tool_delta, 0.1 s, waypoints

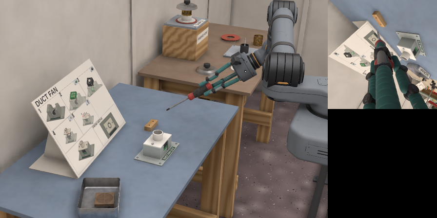R 175 793 1739, -83 55 -1, 55 83 -8, 31. Base. Camera 1792, 1 45 89, 100 -2 0

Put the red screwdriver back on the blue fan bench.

R547552506524500491469 B500501500
